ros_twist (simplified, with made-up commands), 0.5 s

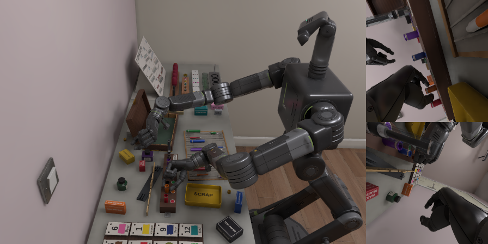R 697 55 168, 80 48 -37, -50 86 3, 11, tips 15 28 124, 15 65 125, 7 43 74, -10 40 66, -21 40 59. L 554 177 60, 45 79 -40, -87 49 0, 10, tips 15 -29 124, 16 -65 125, 7 -43 69, -10 -40 62, -21 -39 57. Base. Camera 493 1087 980, 0 -83 -56, -100 -2 2

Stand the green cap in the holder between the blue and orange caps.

right_twist: {linear: {x: 0.000, y: 0.000, z: 0.000}, angular: {x: 0.00, y: 0.00, z: 0.00}}
right_gripper: {position: 0.012}
right_thumb: {thumb_x: 0.000, thumb_y: 0.000, thumb_z: 0.000}
right_index: {index_x: 0.000, index_y: 0.000, index_z: 0.000}
right_middle: {middle_x: 0.000, middle_y: 0.000, middle_z: 0.000}
right_ring: {ring_x: 0.000, ring_y: 0.000, ring_z: 0.000}
right_little: {little_x: 0.000, little_y: 0.000, little_z: 0.000}
left_twist: {linear: {x: -0.013, y: -0.020, z: 0.052}, angular: {x: 0.00, y: 0.00, z: 0.00}}
left_gripper: {position: 0.011}
left_thumb: {thumb_x: 0.000, thumb_y: 0.000, thumb_z: 0.000}
left_index: {index_x: -0.002, index_y: -0.002, index_z: 0.000}
left_middle: {middle_x: 0.001, middle_y: 0.000, middle_z: 0.005}
left_ring: {ring_x: 0.000, ring_y: -0.003, ring_z: 0.003}
left_little: {little_x: 0.000, little_y: 0.000, little_z: 0.003}
cmd_vel: {linear: {x: 0.000, y: 0.000}, angular: {z: 0.000}}
